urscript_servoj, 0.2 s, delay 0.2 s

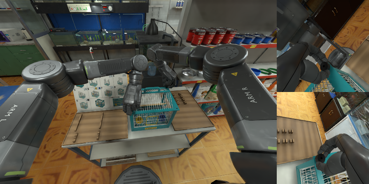R joints 106 15 -120 55 105 -114 159, 532 -237 246, -1 0 -100, -62 -79 1, 17, tips 15 30 124, 25 63 126, 6 63 125, -10 43 56, -22 42 51. L joints 98 7 -96 79 129 -108 -124, 360 9 246, 0 -1 -100, 94 -33 0, 18, tips 16 -30 124, 24 -63 125, 6 -63 125, -10 -43 56, -22 -42 51. Torso joints 381. Base. Head -5 43. Camera 78 -8 628, 73 -6 -69, -9 -100 0
servoj([1.8501, 0.2652, -2.0889, 0.9591, 1.8331, -1.9968, 2.7831]) # right
rq_move(209) # right
set_thumb([0.015, 0.030, 0.124]) # right
set_index([0.025, 0.063, 0.126]) # right
set_middle([0.006, 0.063, 0.125]) # right
set_ring([-0.010, 0.043, 0.056]) # right
set_little([-0.022, 0.042, 0.051]) # right
servoj([1.7180, 0.1209, -1.6763, 1.3789, 2.2562, -1.8928, -2.1636]) # left
rq_move(207) # left
set_thumb([0.016, -0.030, 0.124]) # left
set_index([0.024, -0.063, 0.125]) # left
set_middle([0.006, -0.063, 0.125]) # left
set_ring([-0.010, -0.043, 0.056]) # left
set_little([-0.022, -0.042, 0.051]) # left
set_torso([0.381])
set_base([0.000, 0.000, 0.0000])
set_head([-0.0860, 0.7509])

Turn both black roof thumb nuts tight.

servoj([1.8436, 0.2605, -2.0851, 0.9366, 1.8466, -2.0096, 2.8108]) # right
rq_move(249) # right
set_thumb([0.017, 0.042, 0.121]) # right
set_index([0.023, 0.054, 0.124]) # right
set_middle([0.007, 0.058, 0.123]) # right
set_ring([-0.010, 0.044, 0.056]) # right
set_little([-0.021, 0.041, 0.052]) # right
servoj([1.7335, 0.1030, -1.6968, 1.3702, 2.2557, -1.9102, -2.2108]) # left
rq_move(245) # left
set_thumb([0.014, -0.039, 0.122]) # left
set_index([0.023, -0.059, 0.124]) # left
set_middle([0.006, -0.059, 0.124]) # left
set_ring([-0.011, -0.043, 0.056]) # left
set_base([0.000, 0.000, -0.0002])
set_head([-0.0854, 0.7491])
